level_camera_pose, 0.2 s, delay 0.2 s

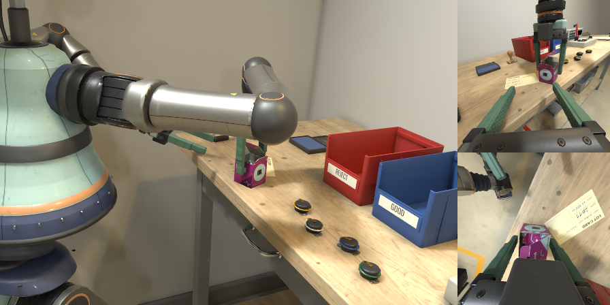R 79 436 1023, 1 100 0, 68 -1 73, 68. L -35 416 1102, 95 26 -19, -20 0 -98, 80. Camera 480, 2 37 93, 100 -6 0
R520609506501600500568499573068 L491604526595526481480500402080

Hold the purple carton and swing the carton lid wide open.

R520609506501600500568499573062
